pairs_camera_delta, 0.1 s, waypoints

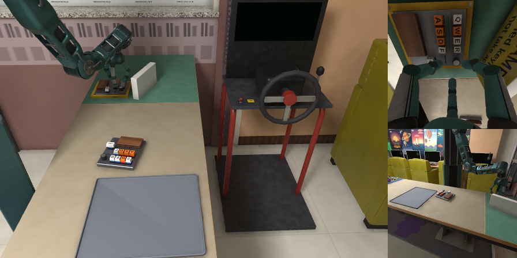R -362 -230 1375, -1 81 59, 87 29 -39, 45, tips 0 -31 153, 26 15 153, -27 15 153. Base. Camera 1495, 1 -81 -58

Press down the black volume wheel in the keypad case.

position x=-15 y=-12 z=-13 rotation rx=+0.0 ry=-1.1 rz=-0.8 grip=+1 thumb thumb_x=+0 thumb_y=+0 thumb_z=+0 index index_x=+0 index_y=+0 index_z=+0 middle middle_x=+0 middle_y=+0 middle_z=+0 | base forward=+1 left=+0 turn_left=+0.0
